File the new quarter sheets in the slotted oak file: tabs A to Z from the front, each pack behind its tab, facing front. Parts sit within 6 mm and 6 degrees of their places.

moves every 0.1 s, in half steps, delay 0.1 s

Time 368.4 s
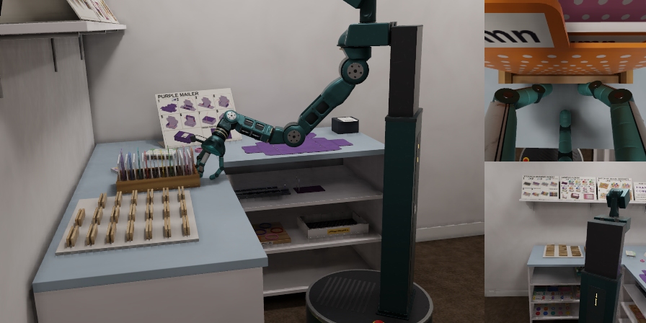C515 R454645746460591492529520594046t500470652i526515652m470517652e547612762

R445496489t500489502i511506502
R448496491t500490502i510506502
R450496492t500490502i511506502
R455496492t500491502
R456494493t500491502
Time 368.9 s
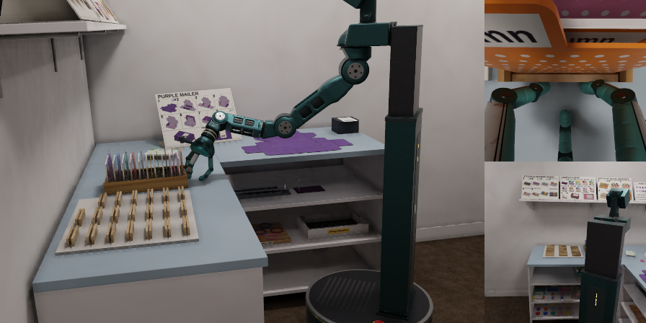C515 R444645744460591492529520594052t500466652i529517652m470517652e538602762

R459494492
R461494493i509505502
R465496493
R469496495
hold
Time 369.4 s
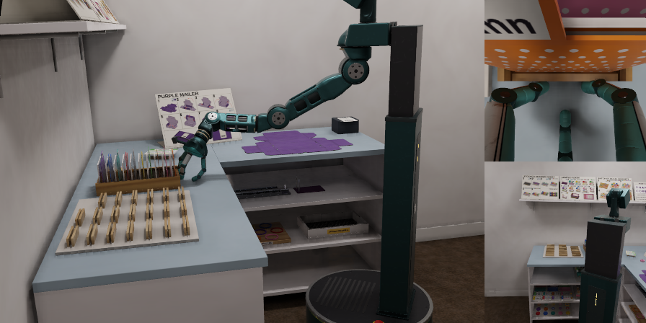C515 R437645743460591492529520594054t500464653i531518653m470517652e531593761

R488494498
R506488501t500494501i507504501
R525478504
R531466505t500500499i500500499
R527450505t500512497i486492496m508495498
